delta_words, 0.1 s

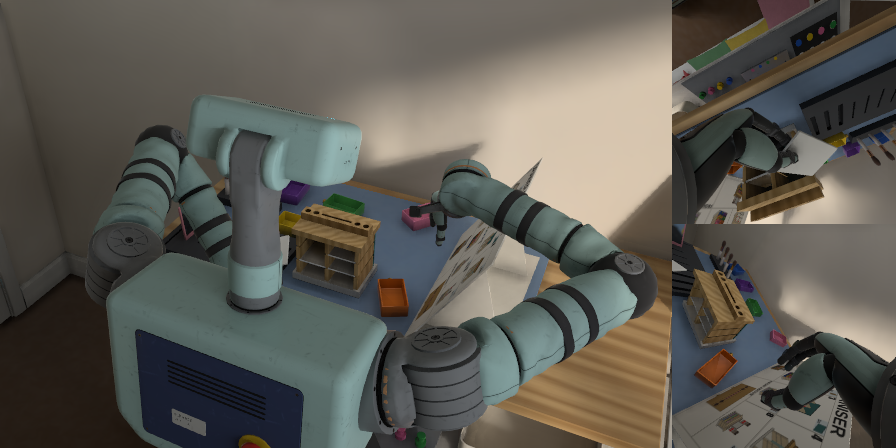R 205 758 1058, 0 100 9, -1 -9 100, 40, tips 13 13 105, 18 66 106, 3 66 105. L -116 896 1122, 10 -6 99, -23 -97 -4, 0, tips 13 -33 104, 18 -46 105, 3 -45 106. Base. Camera 1799, 1 58 82, 100 -2 0

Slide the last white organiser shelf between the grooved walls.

R right 0 tipaway 0 open 1t500500500i500500500m500500500 L right 23 down 13 near 7 cw 12 tipleft 8t501489496i499506498m501504498 B500500500
